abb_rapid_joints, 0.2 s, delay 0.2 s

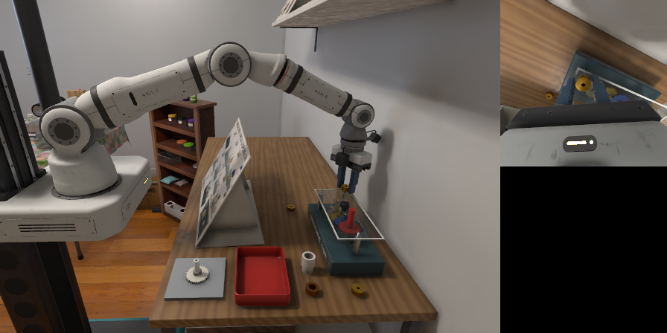R joints -6 64 52 0 64 -23, 781 79 923, 0 0 -100, 48 -88 0, 33. Torso joints 568. Base. Camera 459 -706 1324, 4 92 -39, 100 -4 1
MoveAbsJ [-6.2,64.4,52.0,0.2,63.7,-22.8], vmax, fine, tool0;
g_MoveTo 33.2;
Set_torso [567.8];
Set_base [0.0,0.0,0.0];

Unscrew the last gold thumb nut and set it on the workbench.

MoveAbsJ [-6.1,64.6,51.6,0.6,64.1,19.9], vmax, fine, tool0;
